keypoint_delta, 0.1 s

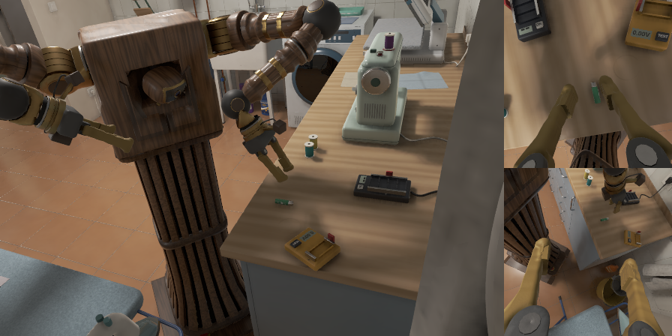R -328 338 712, 63 66 41, 59 -7 -80, 100. L 19 534 819, 48 85 -20, -38 0 -92, 33. Camera 641, -6 53 84, 99 12 0

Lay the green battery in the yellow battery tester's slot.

R500500500500500500500500500 L501501500498501502498501502
